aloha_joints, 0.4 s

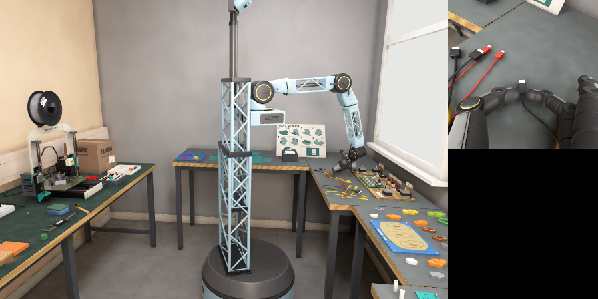R joints 2 79 -3 86 80 53 -84, 725 167 12, 4 75 -66, 98 9 16, 9, tips 0 -18 159, 30 111 168, 0 14 161, -30 117 163. Torso joints 738. Base. Camera -506 -1774 635, 19 96 -21, 98 -19 0
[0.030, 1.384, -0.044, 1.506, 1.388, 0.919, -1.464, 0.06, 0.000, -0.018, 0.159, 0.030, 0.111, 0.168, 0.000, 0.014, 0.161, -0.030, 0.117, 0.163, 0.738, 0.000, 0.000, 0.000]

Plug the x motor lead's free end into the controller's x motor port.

[0.029, 1.345, -0.046, 1.539, 1.380, 0.925, -1.444, 0.00, 0.000, 0.000, 0.147, 0.030, 0.100, 0.174, 0.000, -0.012, 0.142, -0.030, 0.104, 0.172, 0.738, 0.000, 0.000, 0.000]
